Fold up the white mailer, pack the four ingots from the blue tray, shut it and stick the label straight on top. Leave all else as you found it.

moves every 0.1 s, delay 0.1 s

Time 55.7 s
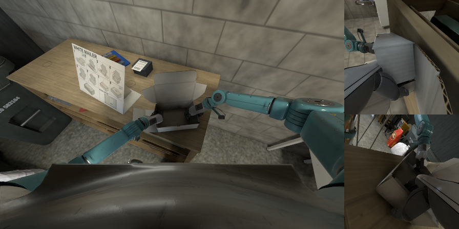C560 R532653336504599514400505492041t516522624i521578625m504577625e597569290 L475649339490556582401501487000t513464625i523453624m505450622e410601246 E500560

R500500500500499502500t500504500
R500500500500499504500t499504500
R501501501500500505500t499504500
R502500501499500506500t500504500
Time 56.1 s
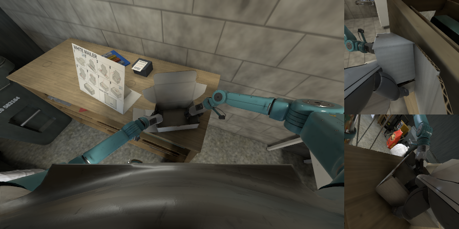C560 R532653335501599514400502491036t516527624i521579625m504577625e598570289 L475649339490556582401501487000t513464625i523453624m505450622e410601246 E500560

R502500501499499505500t501505498i500496500m500497499
R502501501500499504500t502515495i500488499m500492498
R502501500500499504500t502524491i500482497m500488497
R502500500500500504500t502524491i500484497
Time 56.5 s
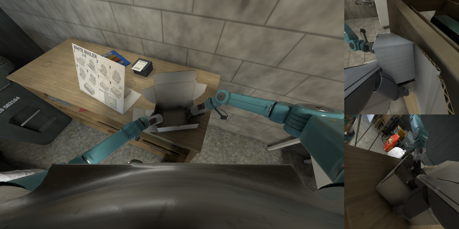C560 R533653336493599514401495490029t516531623i521575625m504575625e599572286 L475649339490556582401501487000t513464625i523453624m505451622e410601246 E500560

R502500501499500503500t502523491i500484496m500490498
R502500501499499503500
R502500501500499504500i499484496m500491498
R502500501500500504500t502520492m500491498
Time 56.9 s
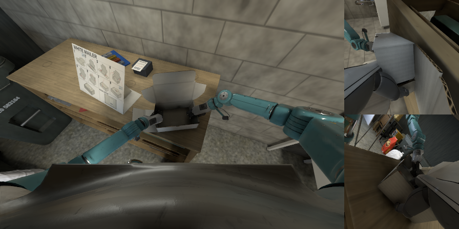C560 R534653336488598513401490489017t516538622i521569624m504570624e599573285 L475649339490556582401501487000t513464625i523453624m505451622e410601246 E500560

R501500500i499486496 Lt511468485m500512492
R500500501500500501500
Rt502519492i500487496m500493498
Rm500494498
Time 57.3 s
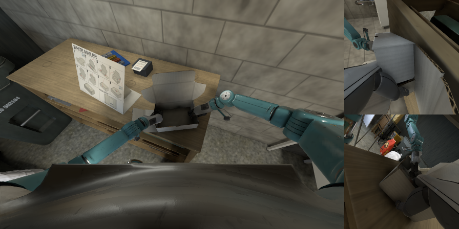C560 R535653336485598513402486489007t516543621i520564624m504565624e599575284 L475649339490556582401500487000t514464625i523453624m505451622e410601246 E500560

Rm500494498
Rt502517493i500489497m500494498
hold
R497500500501500496500t502518492i500488496m501493498
